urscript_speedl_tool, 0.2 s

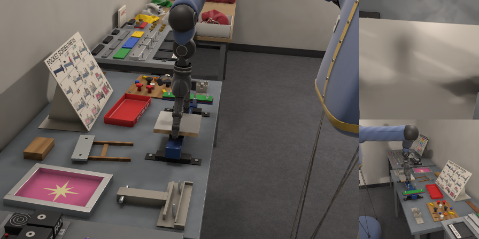R 33 703 1501, -1 100 -1, 13 1 99, 152, tips 0 -97 174, 15 96 175, -15 95 175. Base. Camera 801, 2 42 91, 100 -5 0

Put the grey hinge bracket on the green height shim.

speedl(in_tool([0.000, 0.001, -0.038, 0.00, 0.00, 0.00]), a=5)
rq_move(0)
set_thumb([0.000, 0.000, 0.000])
set_index([0.000, 0.000, 0.000])
set_middle([0.000, 0.000, 0.000])
set_base([0.000, 0.000, 0.00])
